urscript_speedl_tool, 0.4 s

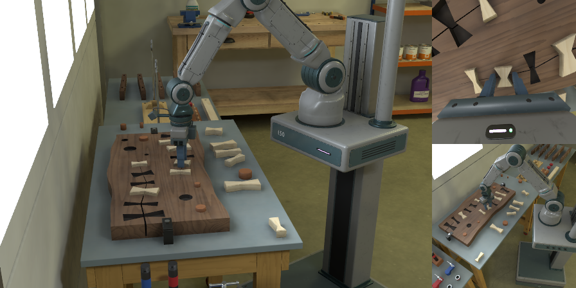R -105 669 1575, 1 100 0, 11 -1 99, 36. Base. Camera 723, 0 36 93, 100 0 0

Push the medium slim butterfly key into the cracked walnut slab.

speedl(in_tool([-0.001, 0.002, -0.030, 0.00, 0.00, -0.01]), a=5)
rq_move(171)
set_base([0.000, 0.000, 0.000])
